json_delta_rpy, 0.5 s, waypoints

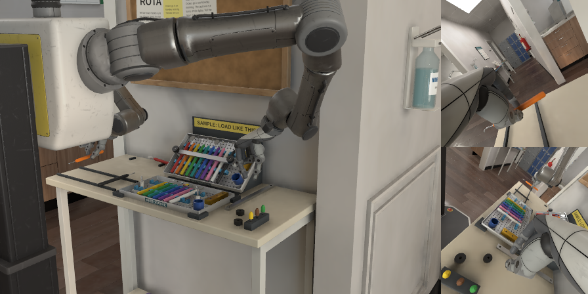R 473 -271 116, 0 0 -100, 0 100 0, 6, tips 16 33 134, 18 62 135, 7 48 68, -11 46 60. L 457 407 76, -2 44 -90, 13 -89 -44, 0, tips 16 -38 134, 18 -60 136, 7 -47 71, -11 -45 63. Camera -645 -1021 545, 77 59 -25, 60 -80 -1

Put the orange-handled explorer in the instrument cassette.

{"right": {"position": {"x": 0.8, "y": -0.2, "z": -0.6}, "thumb": {"thumb_x": 0.3, "thumb_y": 0.0, "thumb_z": 0.0}, "index": {"index_x": -0.1, "index_y": 0.1, "index_z": 0.0}, "middle": {"middle_x": 0.0, "middle_y": 0.0, "middle_z": -0.1}, "ring": {"ring_x": 0.0, "ring_y": 0.0, "ring_z": -0.1}}, "left": {"position": {"x": -4.5, "y": -80.5, "z": 9.3}, "rotation": {"roll": 0.2, "pitch": 0.5, "yaw": 46.4}, "thumb": {"thumb_x": 1.0, "thumb_y": -11.1, "thumb_z": -3.9}, "index": {"index_x": 1.0, "index_y": 10.0, "index_z": -4.0}, "middle": {"middle_x": 0.0, "middle_y": -1.0, "middle_z": -3.7}, "ring": {"ring_x": 0.0, "ring_y": -1.0, "ring_z": -2.0}}}
